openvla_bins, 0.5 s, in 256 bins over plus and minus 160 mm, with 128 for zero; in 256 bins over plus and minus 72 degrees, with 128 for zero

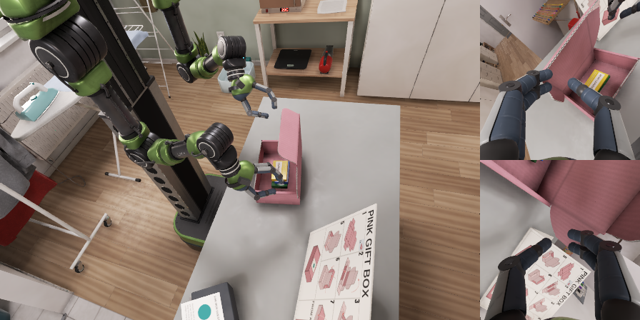R 103 74 818, 87 27 41, 40 -88 -27, 24, tips 0 -22 145, 12 20 147, -12 20 147. L 95 -166 911, 75 66 -3, -63 72 28, 23, tips 0 21 145, 12 -20 147, -12 -20 146. Base. Camera 1769, -19 -60 -78

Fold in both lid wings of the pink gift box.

152 106 94 167 160 143 40 128 130 128 128 127 128 128 127 128 146 116 148 104 77 123 45 128 127 128 128 129 128 128 128 128 128 128 128
